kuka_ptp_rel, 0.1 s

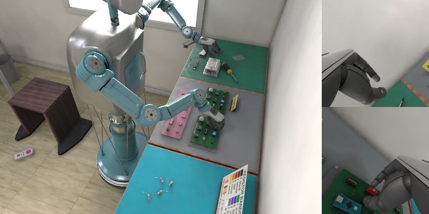R joints 56 6 -71 71 7 -74 75, 588 -28 17, 11 -2 -99, 98 -17 11, 14, tips 15 26 124, 15 67 125, 7 44 69. L joints 62 93 -91 116 -57 -22 138, 482 410 162, 59 -11 -80, -79 14 -60, 7, tips 15 -31 124, 15 -63 125, 6 -44 74. Torso joints 331. Base. Camera 594 -904 1020, -23 66 -72, 94 33 0

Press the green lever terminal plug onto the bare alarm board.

R: PTP_REL {A1 0.05, A2 0.04, A3 0.06, A4 0.19, A5 0.05, A6 -0.17, A7 -0.06}
R: GRIP(12.0)
R: SET_thumb({thumb_x -0.6, thumb_y 0.9, thumb_z 0.1})
R: SET_middle({middle_x -0.1, middle_y -0.1, middle_z 1.1})
L: GRIP(7.5)
